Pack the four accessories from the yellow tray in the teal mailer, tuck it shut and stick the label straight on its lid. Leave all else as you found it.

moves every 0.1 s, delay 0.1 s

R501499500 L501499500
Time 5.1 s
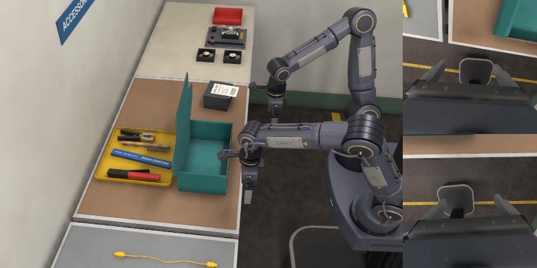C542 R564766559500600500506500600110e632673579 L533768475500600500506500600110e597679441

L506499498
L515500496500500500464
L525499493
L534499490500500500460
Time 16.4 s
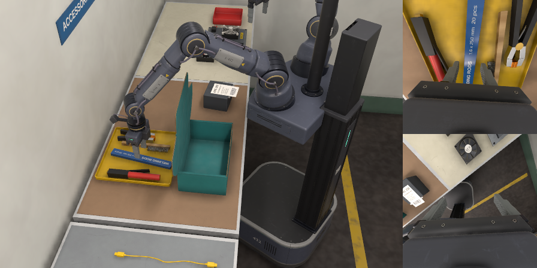C542 R563731704500600500563500577110e629638681 L437793540500600500531500595049e489676552

L502522500
L501510500
hold
hold
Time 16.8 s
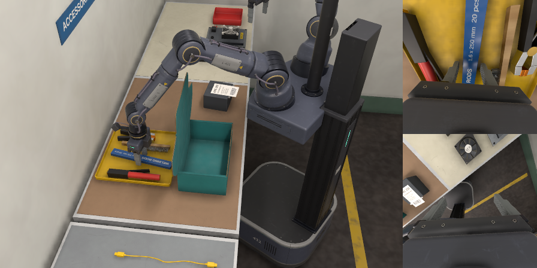C542 R563731704500600500563500577110e629638681 L437799540500600500531500595049e486680552

L502499500500500500497
hold
hold
hold
L501499500500500500497
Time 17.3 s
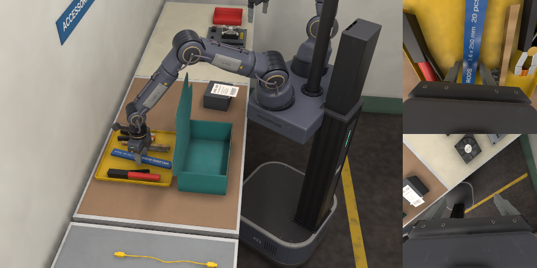C542 R563731704500600500563500577110e629638681 L437799540500600500531500595046e487680552

hold
L501499500500500500497
hold
L501499500500500500497
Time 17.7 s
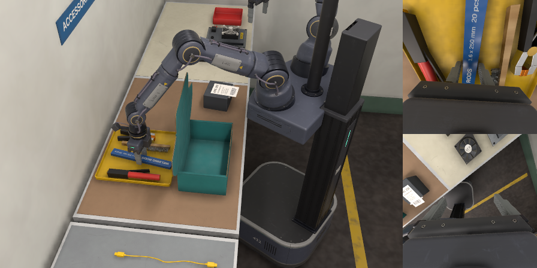C542 R563731704500600500563500577110e629638681 L437799540500600500531500595040e486680552

hold
L501498500500500500497
hold
L501499500500500501497
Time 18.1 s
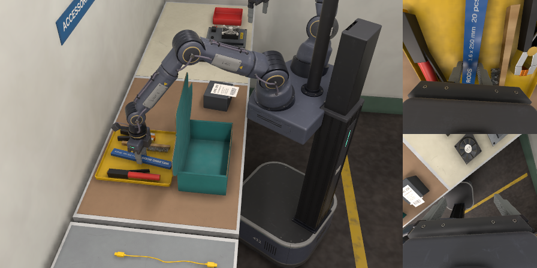C542 R563731704500600500563500577110e629638681 L437799540500600500531500595034e486680552

hold
L501499500500500500497
hold
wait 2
L501487500
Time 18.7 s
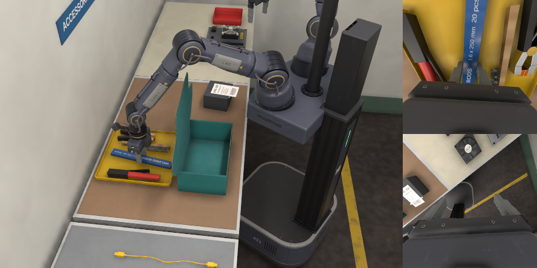C542 R563731704500600500563500577110e629638681 L437799540500600500531500595031e487680552

L501472500500501500500
L502456499499505501500
L505446498499510501500
L507439497498516502500
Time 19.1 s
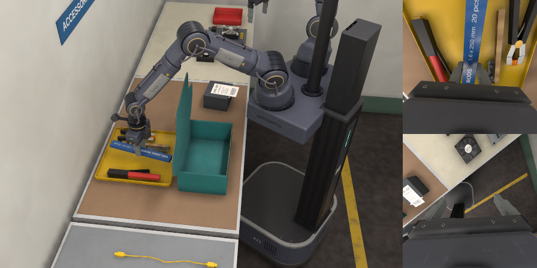C542 R563731704500600500563500577110e629638681 L438782540499600499539501592031e493668552

L509437497498521503500
L511436497498524503500
L513438496497526503500
L516438496497528503500
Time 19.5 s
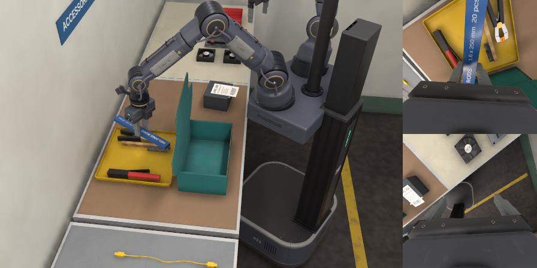C542 R563731704500600500563500577110e629638681 L442755538493600497569507573031e510652550

L519440496497529503500
L522439496497530503500
L524442497497529503500
L529443497497528503500
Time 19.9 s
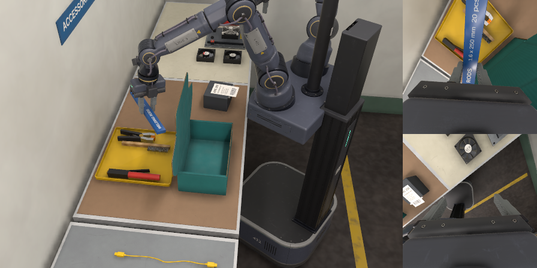C542 R563731704500600500563500577110e629638681 L451729537487599497593513535031e531640549

L534447498498527502500
L541451497498525502500
L546459497498522503500
L551472497499518502500
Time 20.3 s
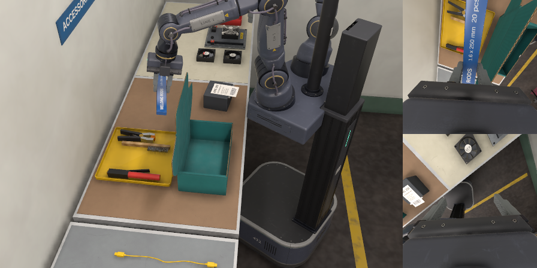C542 R563731704500600500563500577110e629638681 L468708535482598499598518498031e554635550

L552488497500513501500
L550509496
L545527496
L536543497501500500500
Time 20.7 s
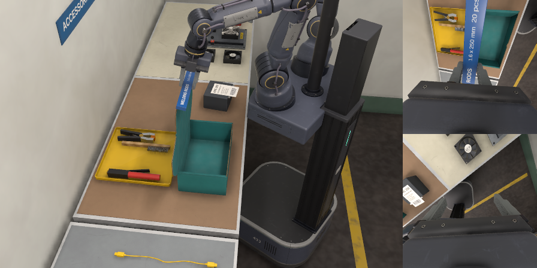C542 R563731704500600500563500577110e629638681 L489711534481598501597519486031e574635552

L527553498
L518559499501500500500
L511561499e474496498
L506560500500499501500e459497497
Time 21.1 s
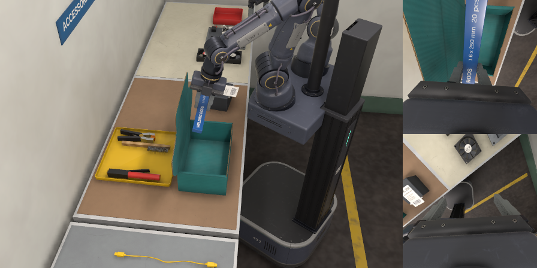C542 R563731704500600500563500577110e629638681 L498736533480598503597520486031e571635551

L503560501501499501500
L500554501
L498547501
L498537500
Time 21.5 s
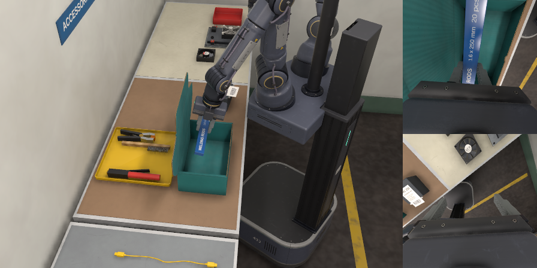C542 R563731704500600500563500577110e629638681 L498761534479598504597521487031e546636549

L499528499
L500516499
hold
L501499500
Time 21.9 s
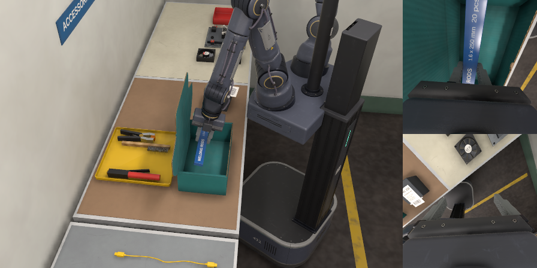C542 R563731704500600500563500577110e629638681 L497769534480598503597521487031e534639549

hold
hold
L499505500
L498514500e483509492
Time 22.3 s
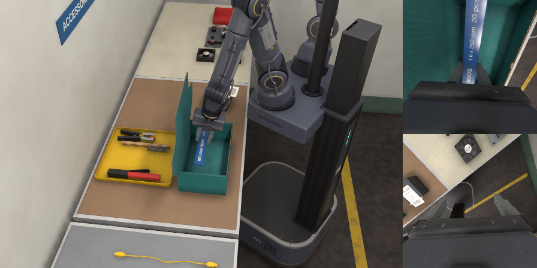C542 R563731704500600500563500577110e629638681 L497770534479598503597521487031e532640549

L497520500e483513483
L496522500e486515475
L496522500e488517471
L496522501
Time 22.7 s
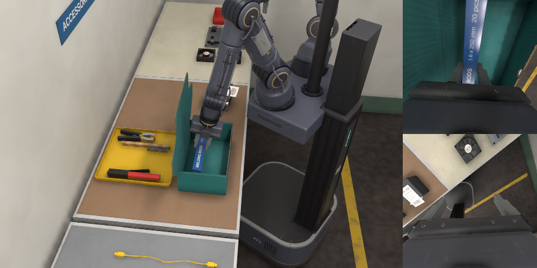C542 R563731704500600500563500577110e629638681 L495779534480598503597521487031e525646539

L495525501
L494531501
L493535501e481535469
L495528501e483529480
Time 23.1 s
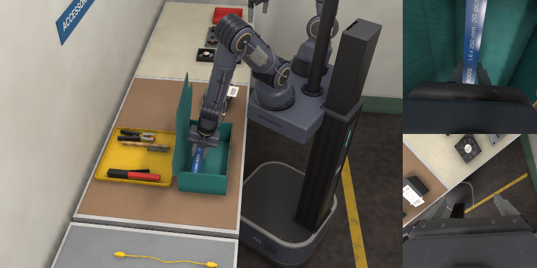C542 R563731704500600500563500577110e629638681 L492793534480598503597521487031e519659525

L496518501500500500509e489519489
L499507501e495508495
Le499502499
hold
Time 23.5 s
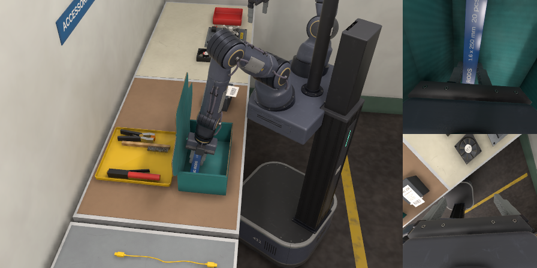C542 R563731704500600500563500577110e629638681 L491798535480598503597520487035e515664522

hold
hold
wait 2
L504488500
L507474499
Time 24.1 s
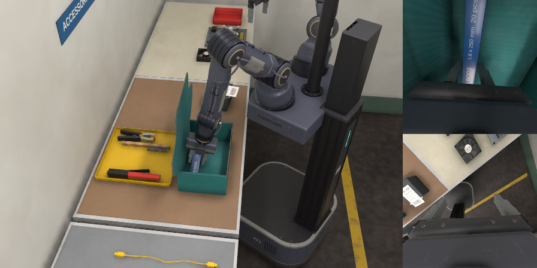C542 R563731704500600500563500577110e629638681 L491798535480598503597520487040e517662523

L509459499
L511450499e533455538
L512450499
L512456497
